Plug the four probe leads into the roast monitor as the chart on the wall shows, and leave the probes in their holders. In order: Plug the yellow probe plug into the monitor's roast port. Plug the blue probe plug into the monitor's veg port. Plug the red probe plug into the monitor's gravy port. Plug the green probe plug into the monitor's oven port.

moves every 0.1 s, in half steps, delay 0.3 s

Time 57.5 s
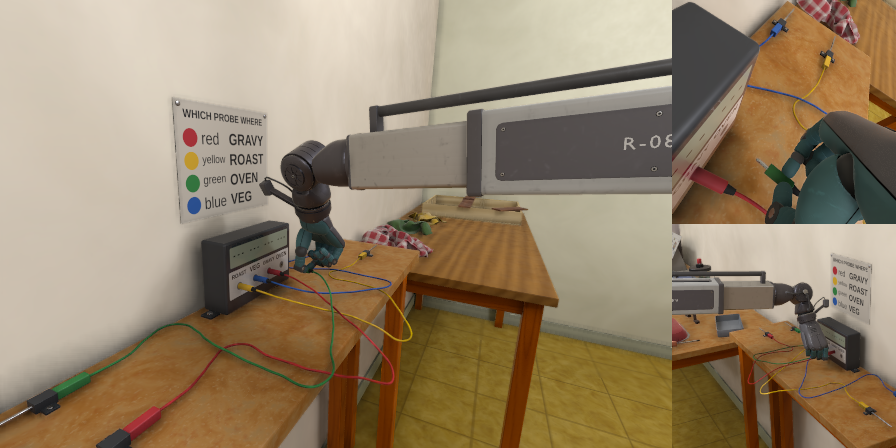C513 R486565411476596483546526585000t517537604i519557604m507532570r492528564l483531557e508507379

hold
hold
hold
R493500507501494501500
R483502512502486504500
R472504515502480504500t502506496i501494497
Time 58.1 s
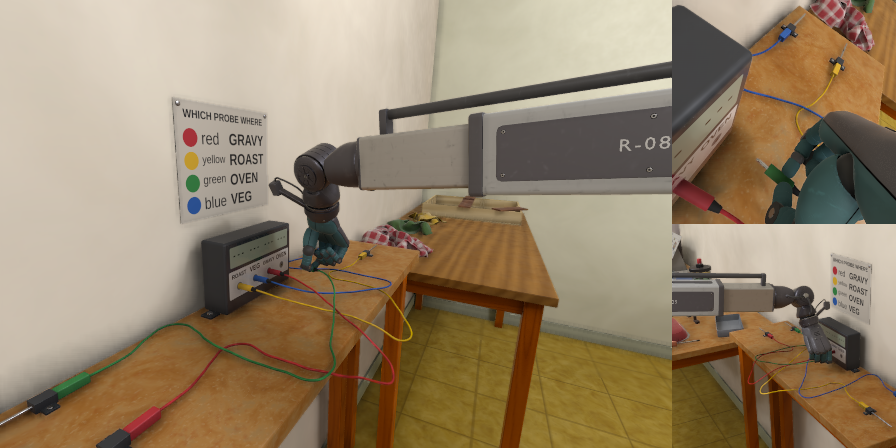C513 R488565414475595481540528587000t517537604i519557604m507532570r492528564l483531557e512508383

R468504517502480504500
R471504517502488504500
R475502515500494503500
R481500512
R486500509
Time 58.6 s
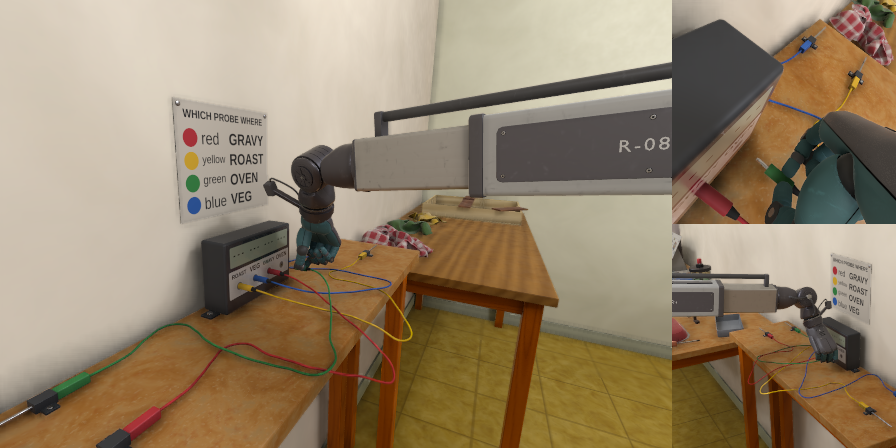C513 R483566416475595480529527592000t518537604i519557604m507532570r492528564l483531557e510509385

R493500504
hold
hold
hold
R503500500500502497500
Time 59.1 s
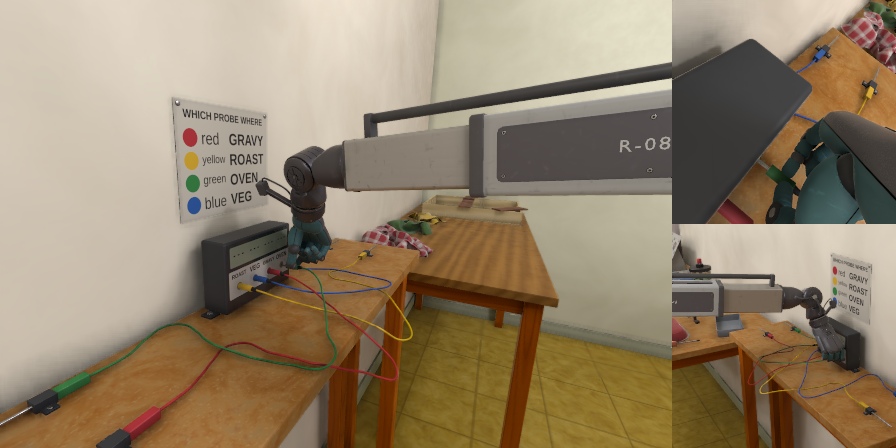C513 R478566418475595479526527593000t517537603i519557604m507532570r492528564l483531557e507509387

R507500498497502494500
R506500500495504490500
R500500503495504487500
R494500503497504489500
R492500506
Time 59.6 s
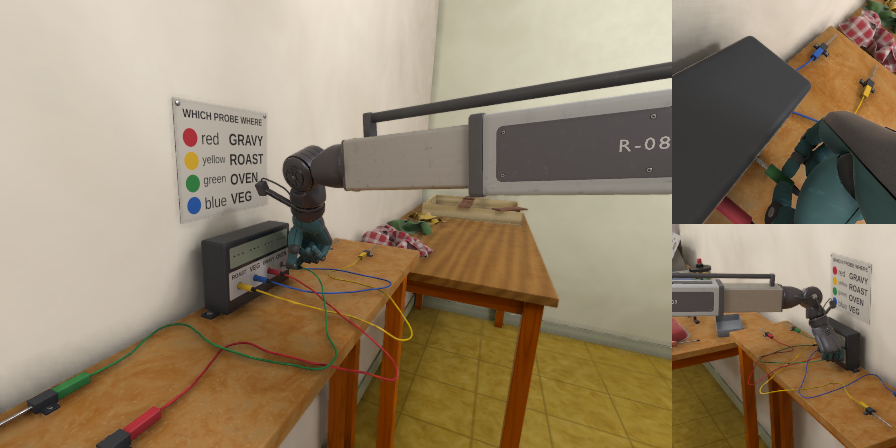C513 R479566418477595478528528592000t518537604i519557604m507532570r492528564l483531557e507509387

R495500506499500499500
R497500503
hold
hold
R497500503500510500500t502507496i502491494m500500501r500501499l501500501
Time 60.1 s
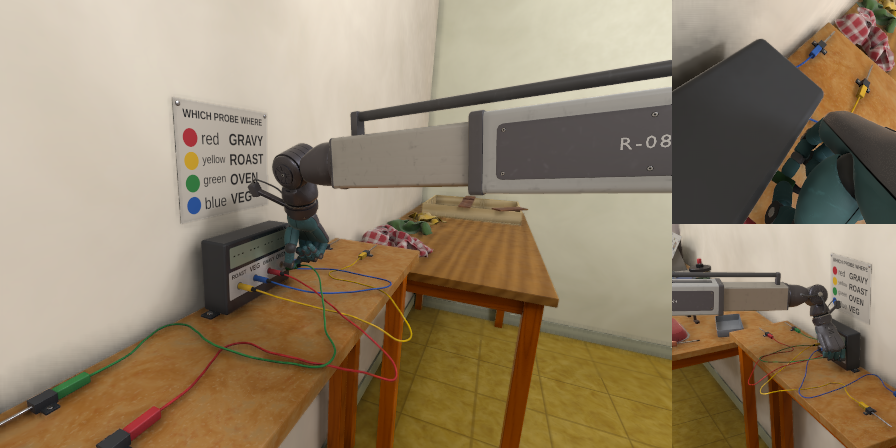C513 R478566419482596477532528591000t518537603i519558604m507532570r492528564l483531557e502509389

R496500504500520500500t503513492i503486490m500500502l501500502
R493500504500524500500t504518489i505482486
R493500504500524500500t504518488i504483486l501500501
R492500506t504520487i504483486m500500499
R490500507500506500500i504483487
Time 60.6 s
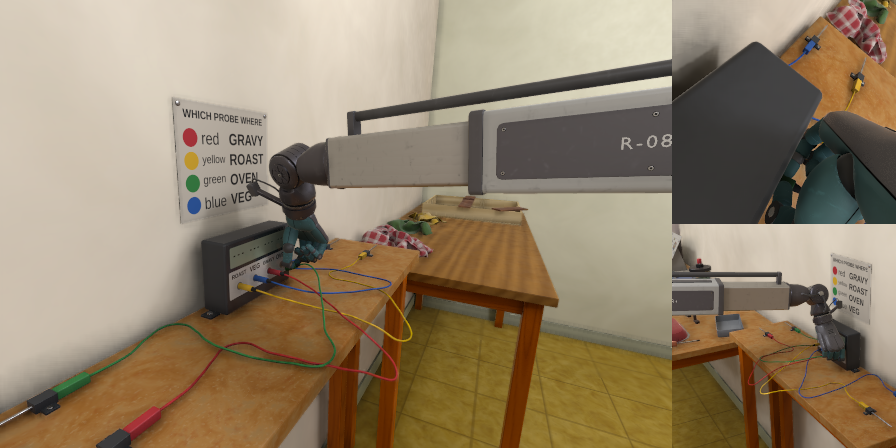C513 R478566419480596479539528588000t517537603i519556604m507532571r492529565l483531557e501509389

R489500509r499500498
R489500509
R490502507
R489502506t503520486i504482486
R489500506
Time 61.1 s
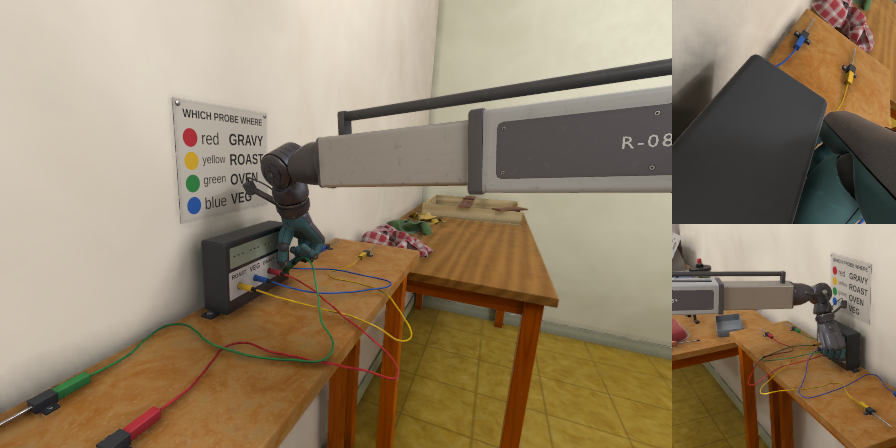C513 R475566420479596480547528584000t517538604i519556604m507532570r492529565l483531557e497508390

R490500507
hold
hold
hold
R500500503
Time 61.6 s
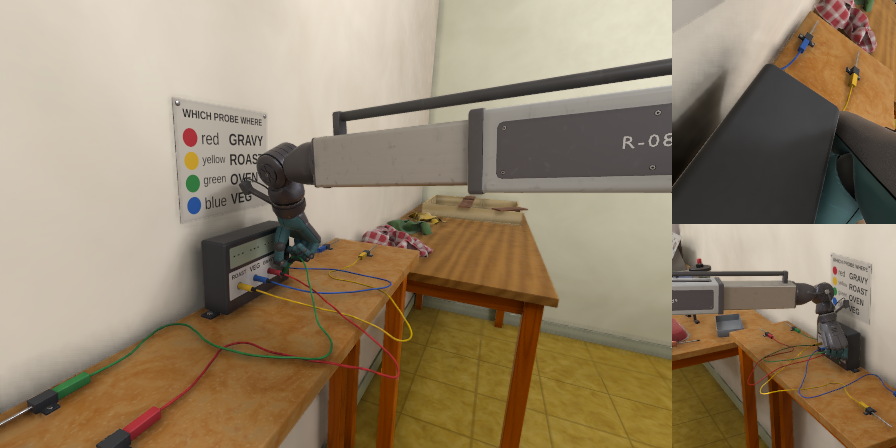C513 R473566420478596481547528584000t516538605i519556604m507532570r492529565l483531557e495509391

R504500501
R504500501
hold
Rt504518487i504484487l500500499
hold
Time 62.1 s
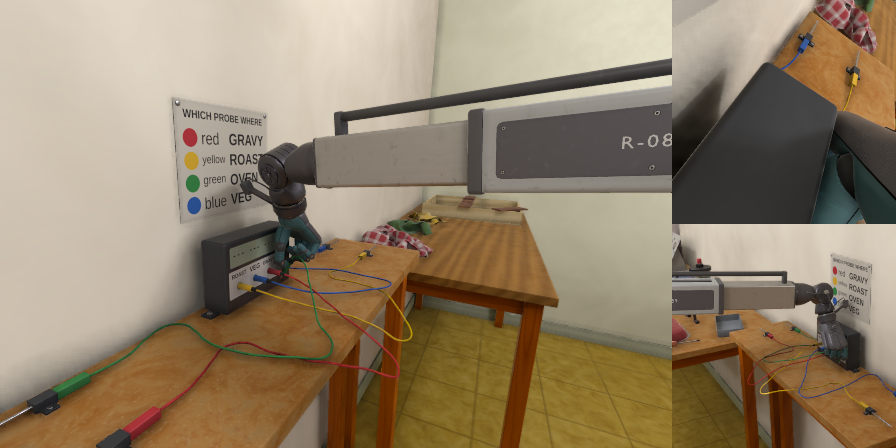C513 R474566420478596481547528584000t516538605i520556604m507532570r492529565l483531557e496509390

Rl501500500
R497500503t502515490i503486490m500500499r500500498l501500500
R493500504t502510494i502490494
R493500504t502512492i502489492
Rt502514491i502487491r500500499l500500501
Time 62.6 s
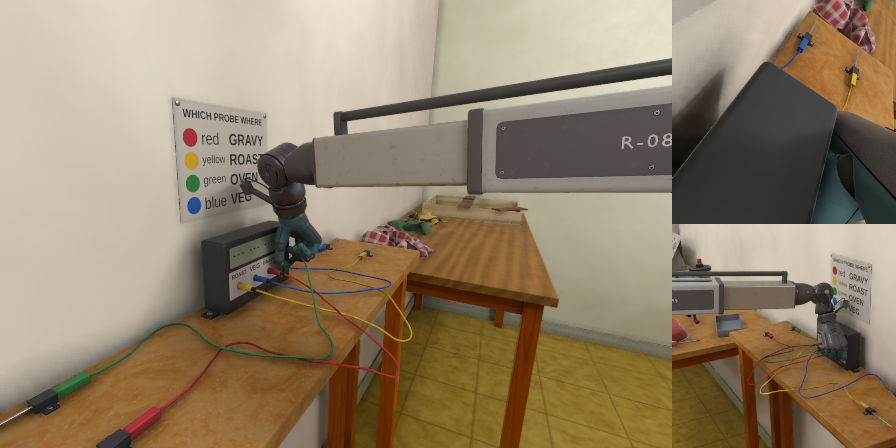C513 R474566420478596480547528584000t517538605i519556604m507532570r492529564l483531556e496509391

R496500504t503514491i502488491
Rt503514492i502489492l501500501
Rt504516490i503487490l501500501
Rt504517488i503486488
Rt505517488i504485488
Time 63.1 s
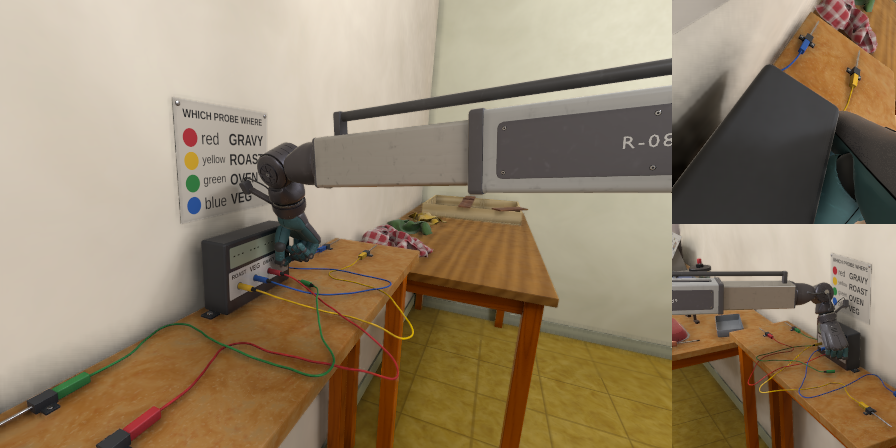C513 R473566420477596481547528584000t516543602i520551601m507532569r492529563l483531556e495509391

R500500503500500500500
Rt505516488i504486487
hold
Rt504515488i504487487
hold
Rt504514488i504488487m500500501
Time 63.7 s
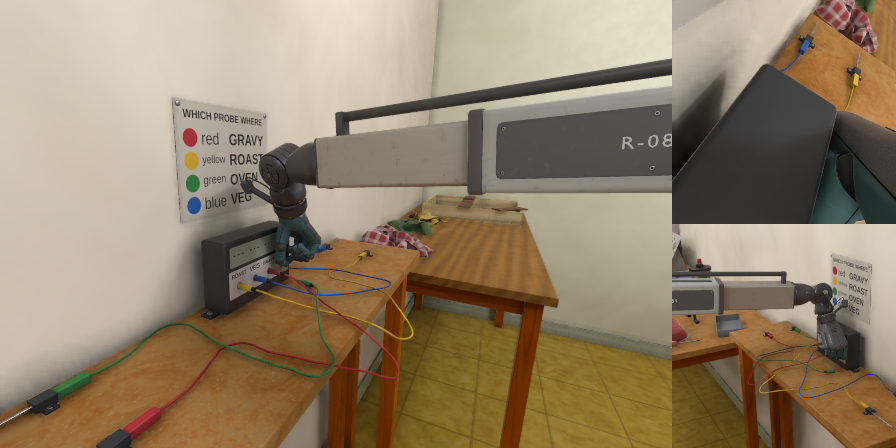C513 R473566420476595482546528584000t516543602i520551602m507532569r492529563l483531556e496509390

R501500501t503507494i503495493m500500503r499500502l500500502
R503500500t501490502i500512501m500501507r499501507l500500505
R503500500t499476505i498525504m500501512r499502512l500500508
Rt499473505i498524505m500502509l500502513
R501500501t499479502i498518503m499503509r500502507
Ri499507501m499503507l500501503
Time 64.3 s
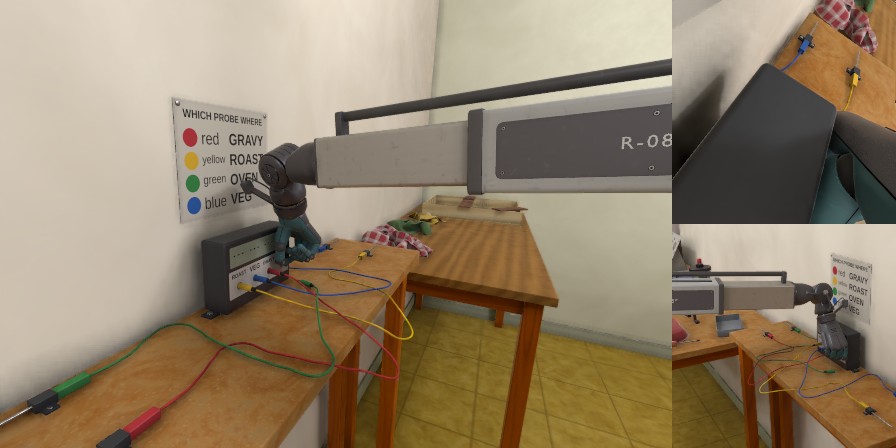C513 R474566420477595481547528584000t516539602i520557600m507533574r492529568l482531559e496509390

Rt500498500i499502501r500500501l500501502
R503498500t501502499m500501502
R510486495i500499500
R519470485501500499500t501502499i500499500
R529464466506498497500l500500501
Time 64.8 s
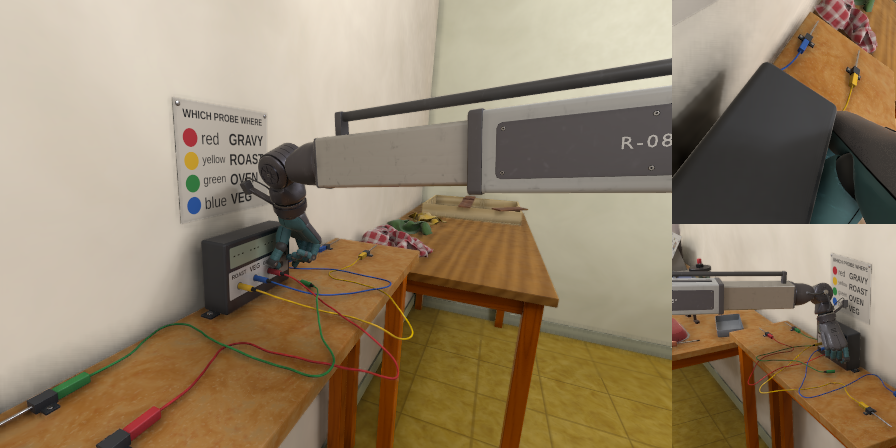C513 R474566420477596481547528584027t515516607i517579605m506536587r491531578l482532569e496509390

R535464445508498497500i499499500
R540466428513496495500
R543466419514496494500t500501500i500499500
R542470417515496492500i500499500
R541472421514496494500
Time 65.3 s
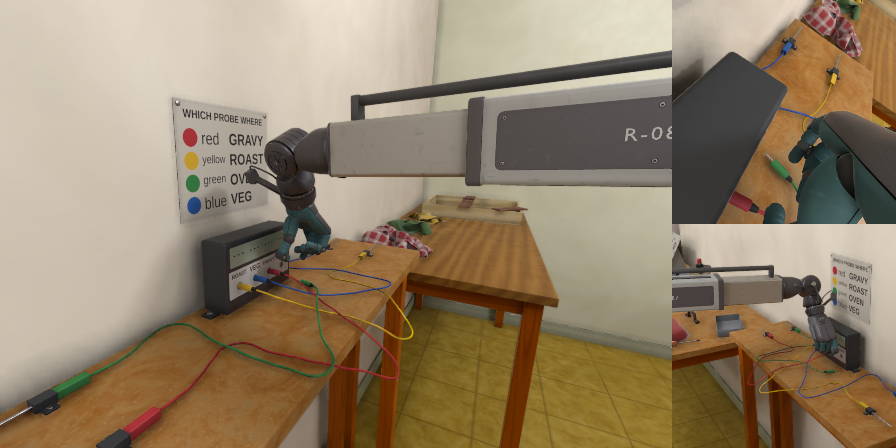C513 R480559411479597485546523586023t516519606i517578605m506536587r491531578l482532570e501503382

R535478437510496495500
R525482455507498496500
R512490478
hold
hold
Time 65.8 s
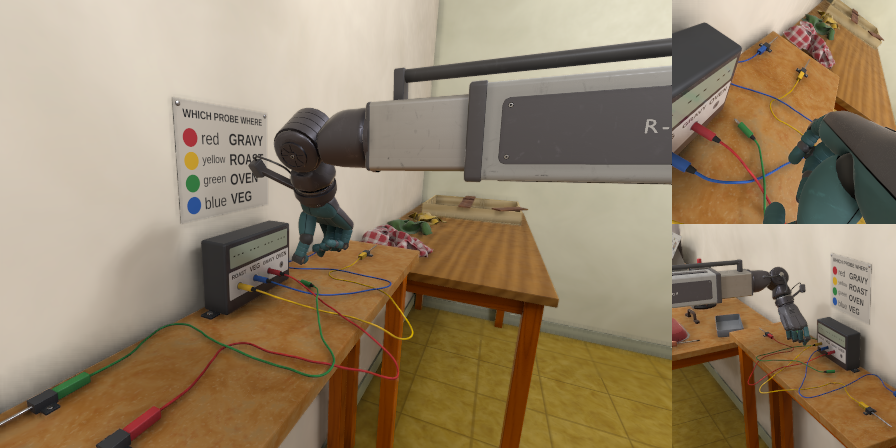C513 R490552392484599497544510589022t517519606i517577605m506536587r491531578l482532570e512499358

R500500503500500500500
hold
R502502504t500501499i500499500
R497508524t500504498i500495500
R493514548502502504500t501507498i501492500
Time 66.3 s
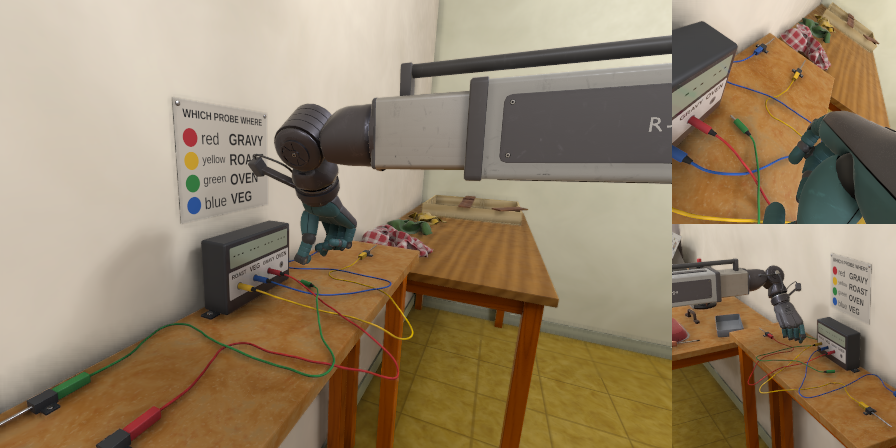C513 R491551390485599498544508589022t517519606i517577605m506536587r491531578l482532570e513498354

R488526574503504506500t501504499i501495500
R486538591506506505500t501504500i501495500
R483550594506506505500i500496500
R485556587504506507500t500502500
R491556563503506506500t500502500
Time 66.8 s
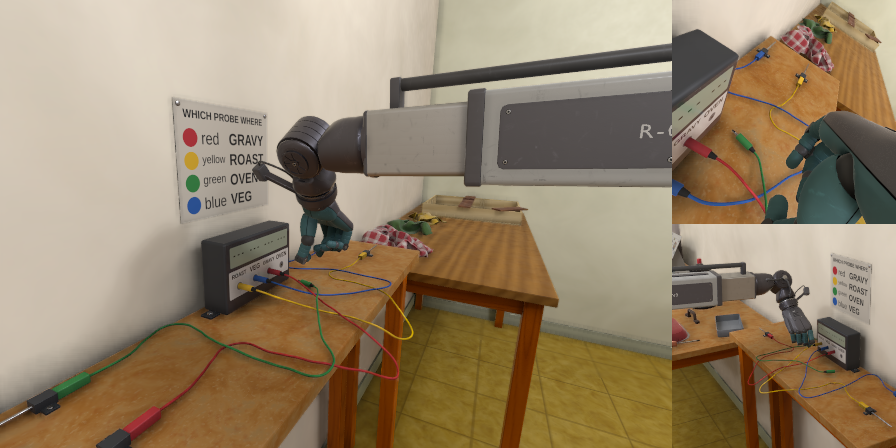C513 R489555401483598500545508589013t517525604i517570605m506536587r491531578l482532570e511501361

R496550537t500502499i501496498m500500499r500500499
R499532516t500499500i500499500m500500501
Rt500500499i500499499m500500501
Rt500501500i500501500
Rt500501500i500501500
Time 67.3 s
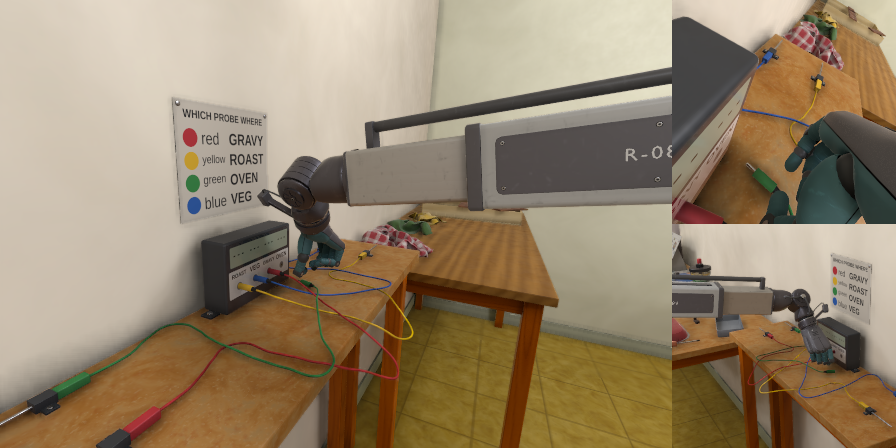C513 R486568417479598503549508587007t518529604i518565605m506536586r491531578l482532570e507513376

R501502501
R499518507m500500499
R498536514
R499540513500502500500
R502532507
R500518503
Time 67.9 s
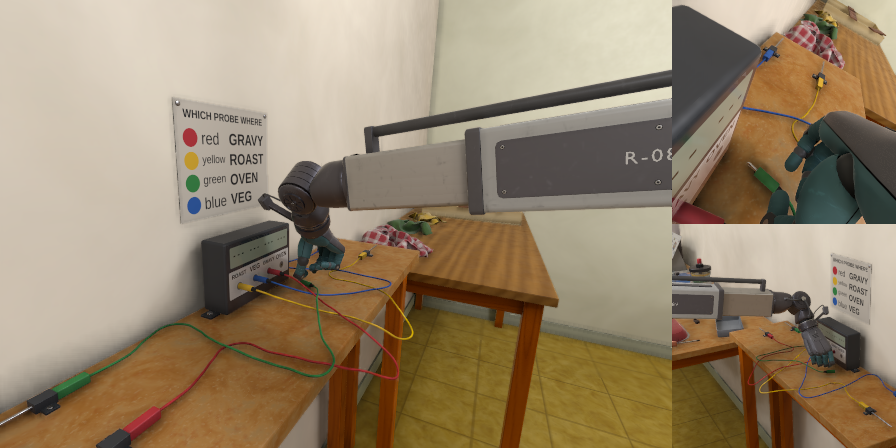C513 R486570417479598503549507587007t517529604i518566605m506536587r491531578l482532570e507516377

R500506503
hold
Ri499501501
Rt500501500i500500501
Rt500505500i500496500
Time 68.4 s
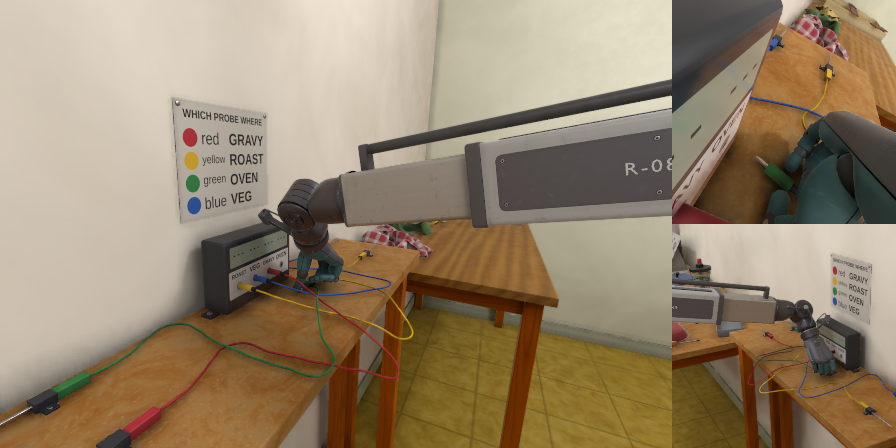C513 R486576419479598504550507586007t517529604i518566604m506536586r491531578l482532570e507521378

hold
Rt500504500i500496500
Rt500502500i500496500
Rt500502500i500496500
Rt500502500i500496500
Rt500501500i500500501
Rt500501499i500499499
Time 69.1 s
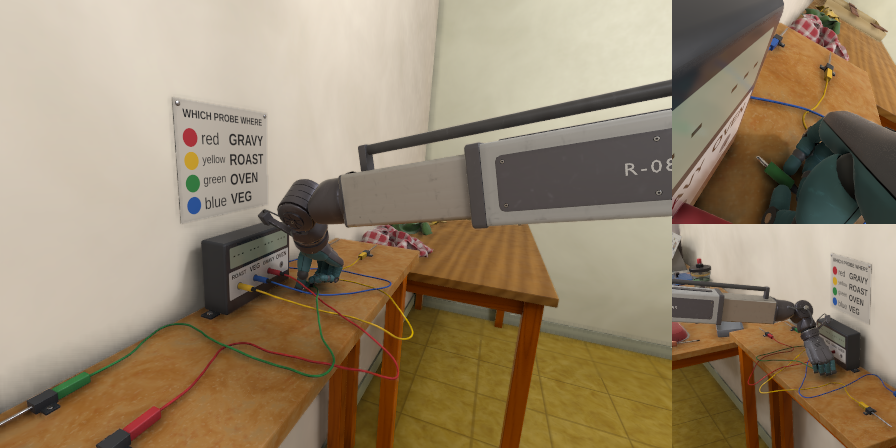C513 R486577419479598504550507586000t517534604i519561604m506536586r491531578l482532570e507521378

Rt501503497i501496497m500499496r500499496l501499497
R501500501t501505497i501495497m500498496l502499496
R501484501m500498496r500499496
R501468501497498500500t500505498i501494497m500498496r500499496l502500496
R504458496492496500500m500498496r500499496l501499496
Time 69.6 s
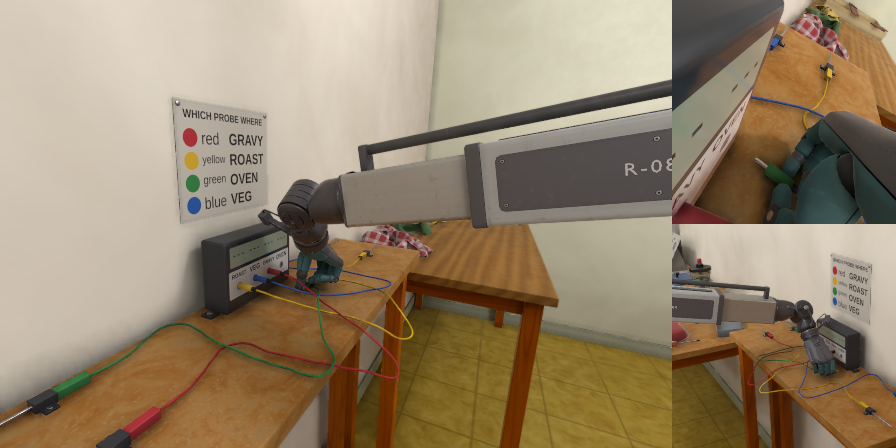C513 R486577419479598504550507586000t518536604i519558603m506536586r491531578l482532569e507521378

R507458490484492502500t500505498i501493497m500499496r500499496l501499496
R507464487479490505500i501494497m500499496r500499496l501499496
R507476484476490505500t501506497m500499496r500499496l501500497
R505488486477490504500m500499496r500499496l500500497
R505496491483492501500m500499496r500499496
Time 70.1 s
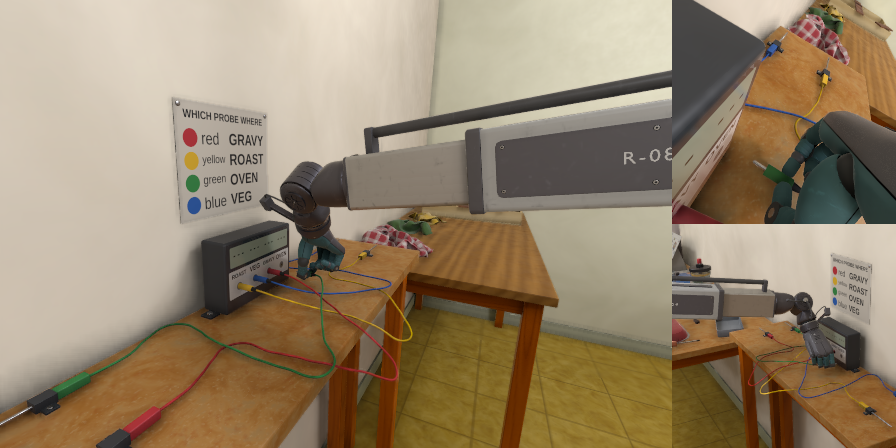C513 R487569417479598498547512587000t517537604i519557603m506533579r492530572l483530562e508514379

R503500497490496502500
R501500499t501506496m500500497r500500496l500501499
hold
hold
R489502509502500504500m500500498r500501498
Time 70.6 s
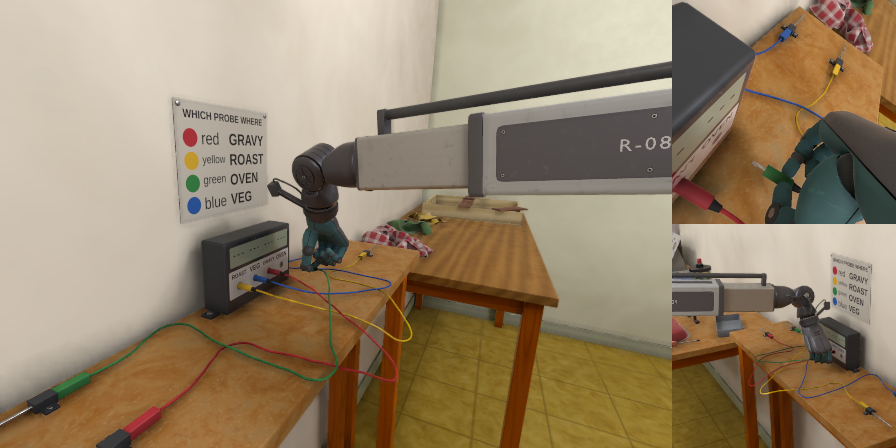C513 R488566414477595481540527587000t517537604i519557603m507532573r492528567l483530558e512508383

R479504513503500508500
R471504519505500510500
R468504519505500510500
R471502517
R478502512
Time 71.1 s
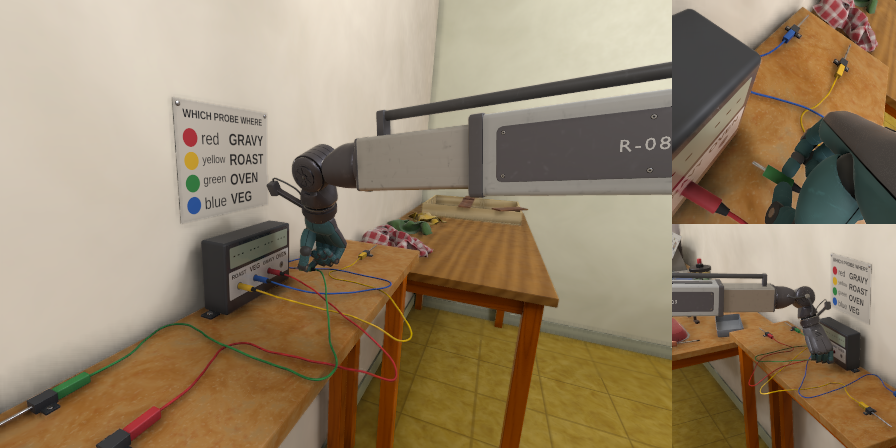C513 R485566415474595482539528588000t517537604i519557603m507532570r492529564l483531557e511509383

R483500509501500501500
R489500506
hold
hold
R500500503
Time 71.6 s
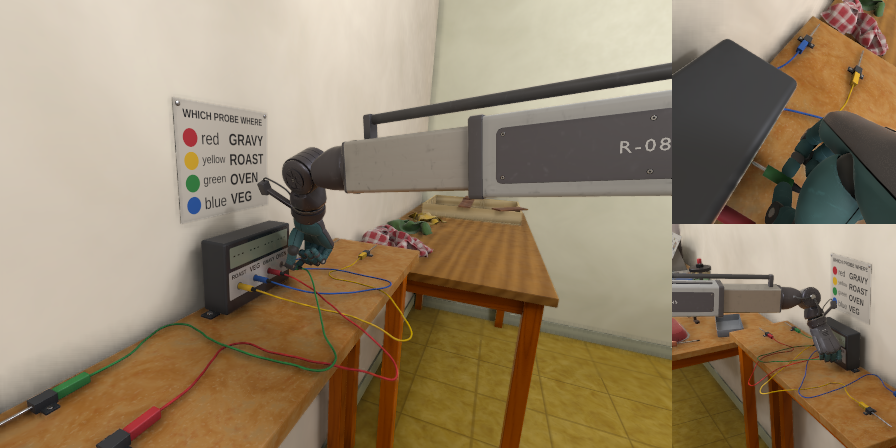C513 R479566418470594484538528588000t517537604i519557603m507532570r492529564l483531557e507510386

hold
Rt502508495i501493496m500500501l501500501
R497500503500504500500t503514491i503488492m500501502l501500502
R496500504500508500500t504518487i504484488
R493500504500508500500i504484488m500501500l501500501
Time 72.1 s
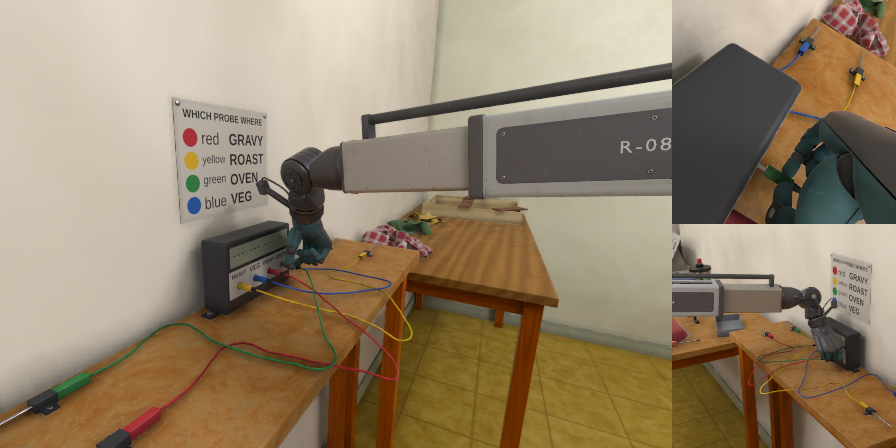C513 R478566418469594484538527588000t517537604i519557603m507532570r492529564l483531557e506510386

R492500506500508500500t504519486i504483488m500500499
R490500507t504520486i504484489
R490502507
R490502507m500500499
R488502507
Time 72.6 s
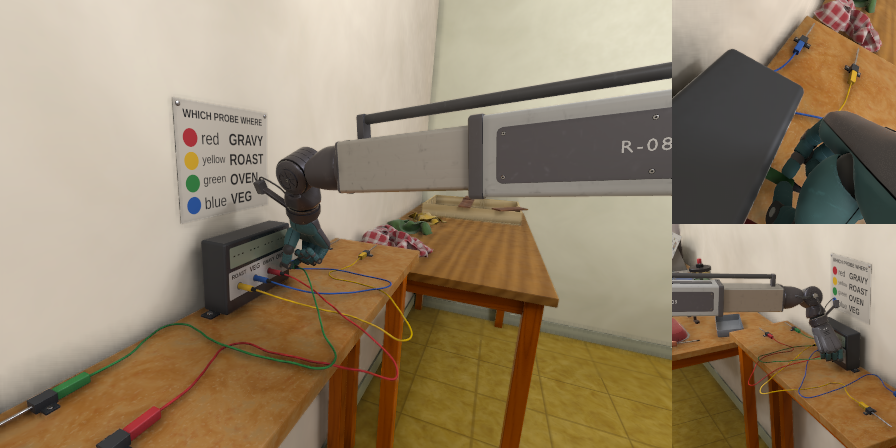C513 R477566419468594486543527586000t517538604i519555602m507533571r492529565l483531557e504510386

R485500508
R483502509
R483502509
R485502508
R485502508t505519487i504483487l501500500
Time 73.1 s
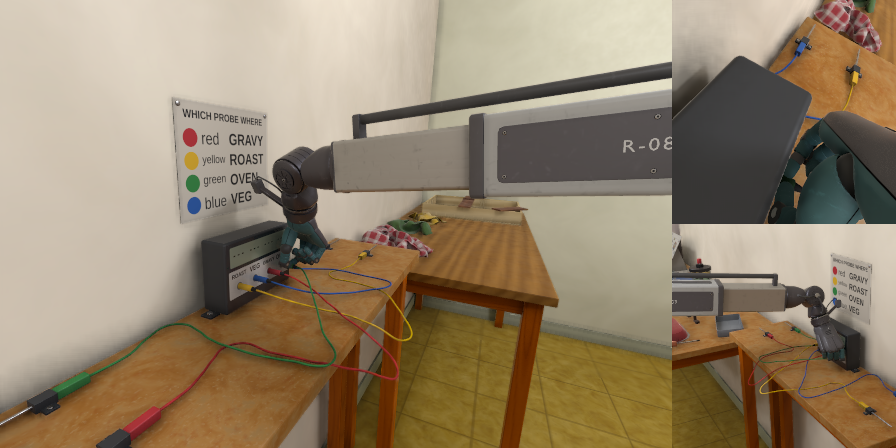C513 R475566420468594486544527586000t516538604i519556603m507533570r492529565l483531557e503510387

hold
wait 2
R497502503
R506502500
R507502498
hold
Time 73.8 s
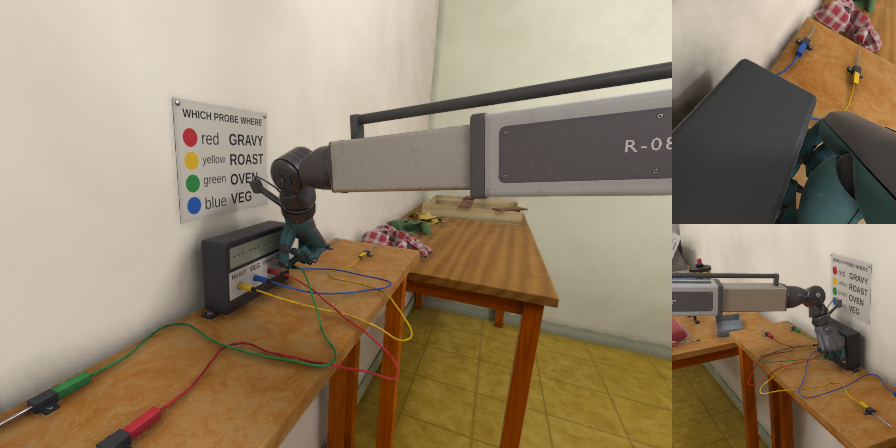C513 R475566420468594487544527586000t513538604i519556603m507533570r492529565l483531557e502510387

hold
hold
R496500504
R492500506
hold
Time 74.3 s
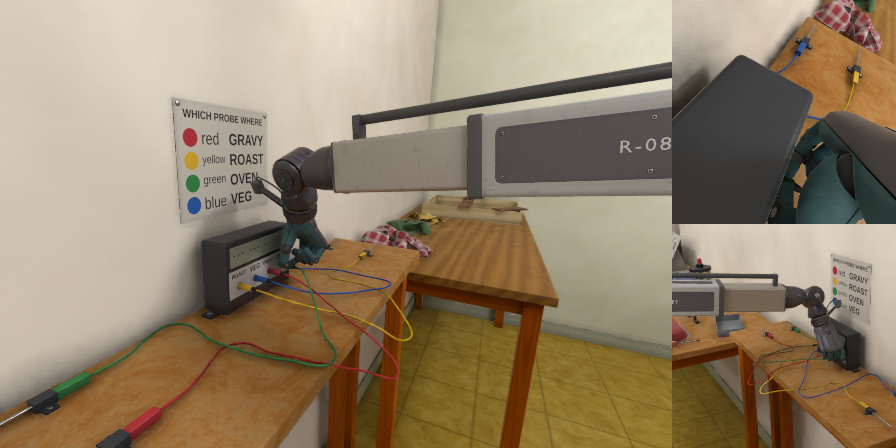C513 R475566420468594486544527586000t516538604i520555603m507533570r492529565l483531557e503510386

hold
R497502503t504515491i503487491
R499502501t501505497i501495497r500500499l500500501
Rt500499500i500501500r500500501l501500500
Rr499500500l501500500
Rt500499500r500500499l501500500
